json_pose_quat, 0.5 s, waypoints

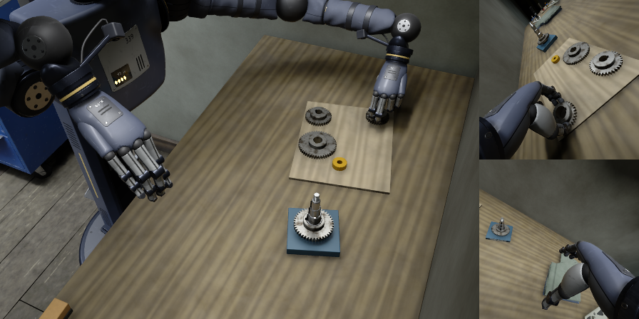R 462 -275 1149, 0 0 -100, 100 0 0, 96, tips 15 -12 123, 21 106 124, 4 106 125, -13 107 122, -28 104 102. L 587 419 832, 0 0 -100, -23 97 0, 43, tips 15 -17 125, 24 -74 125, 7 -76 125, -10 -40 66, -21 -39 60. Base. Camera 917 -568 1683, -45 53 -72, 80 60 -5
{"right": {"position": [0.462, -0.275, 1.149], "rotation": [0.000, -0.707, -0.707, 0.000], "gripper": 0.096, "thumb": [0.015, -0.012, 0.123], "index": [0.021, 0.106, 0.124], "middle": [0.004, 0.106, 0.125], "ring": [-0.013, 0.107, 0.122], "little": [-0.028, 0.104, 0.102]}, "left": {"position": [0.587, 0.419, 0.832], "rotation": [0.002, 0.114, -0.993, 0.000], "gripper": 0.043, "thumb": [0.015, -0.017, 0.125], "index": [0.024, -0.074, 0.125], "middle": [0.007, -0.076, 0.125], "ring": [-0.010, -0.040, 0.066], "little": [-0.021, -0.039, 0.060]}, "base": [0.000, 0.000, 0.000]}

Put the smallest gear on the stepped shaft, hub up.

{"left": {"position": [0.587, 0.420, 0.832], "gripper": 0.024, "thumb": [0.017, -0.045, 0.117], "index": [0.022, -0.060, 0.122], "middle": [0.006, -0.061, 0.121], "ring": [-0.010, -0.040, 0.062], "little": [-0.021, -0.039, 0.056]}}
